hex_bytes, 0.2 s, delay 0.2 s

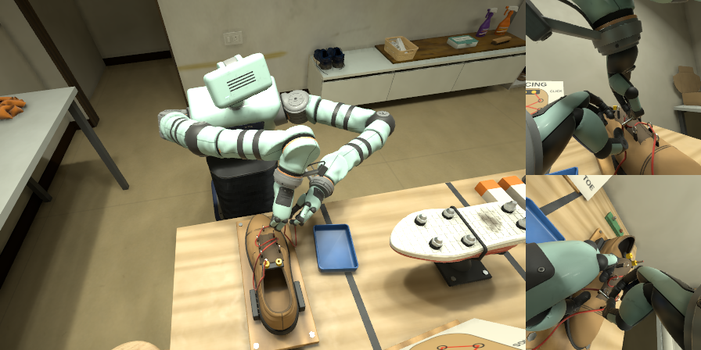R -2 578 371, -29 94 16, -19 11 -98, 0, tips 15 32 90, 17 42 91, 5 36 56. L 32 583 369, -74 50 -44, -10 57 82, 10, tips 15 -23 90, 15 -56 91, 5 -36 62. Base. Camera 705, -4 74 67, 100 6 0

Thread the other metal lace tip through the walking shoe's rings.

800800800800800800FFD80080080080080080080080080080A80381E80086B7FAE348007E580080081A800800800800800800800
